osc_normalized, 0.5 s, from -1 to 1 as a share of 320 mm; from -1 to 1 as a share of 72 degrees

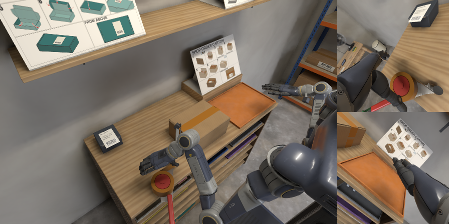R 367 -411 152, 31 5 -95, 94 17 31, 29, tips 56 104 74, 27 143 97, 4 153 102, -18 144 98, -40 124 84. L 453 392 138, 0 0 -100, -55 -83 0, 96, tips 15 31 112, 21 -123 113, 4 -124 113, -13 -124 111, -29 -119 90. Base. Camera 74 647 932, 55 -45 -70, -63 -78 0

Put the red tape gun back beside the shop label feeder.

[0.000, 0.000, 0.000, 0.000, 0.000, 0.000, 0.40, 0.000, 0.000, 0.000, 0.000, 0.000, 0.000, 0.000, 0.000, 0.000, 0.000, 0.000, 0.000, 0.000, 0.000, 0.000, -0.060, 0.008, -0.014, 0.001, -0.004, -0.066, -1.00, 0.000, -0.024, 0.013, 0.000, 0.015, 0.007, 0.000, 0.010, 0.005, 0.000, 0.000, 0.000, 0.000, 0.000, 0.000, 0.000, 0.000, 0.000]
